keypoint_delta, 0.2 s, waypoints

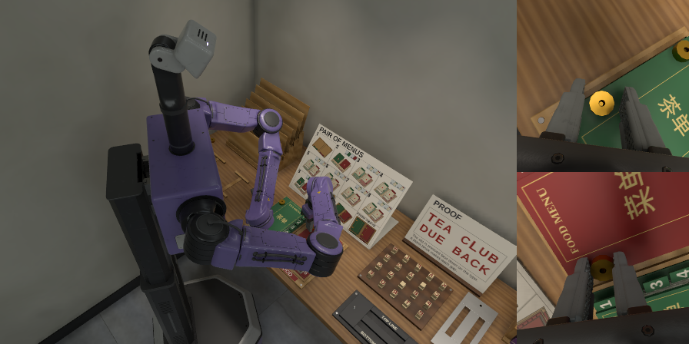R 204 1122 817, 0 100 0, -88 0 -48, 24. L 5 1119 861, 0 77 64, 100 0 0, 38. Base. Camera 1177, 0 72 70, 100 0 0

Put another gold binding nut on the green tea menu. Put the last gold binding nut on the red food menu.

R501501500492501497506500504 L498483505495500501504499501 B500500500
